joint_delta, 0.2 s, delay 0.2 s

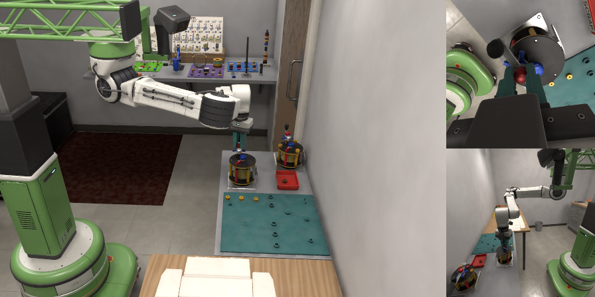R joints 27 88 -106 124 79 -77 27, 733 196 166, 0 0 -100, 95 -32 0, 18. Torso joints 489. Base. Camera 784 -1064 897, -8 86 -51, 100 10 1

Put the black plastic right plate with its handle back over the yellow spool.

R498487487491485506497512 B500500500
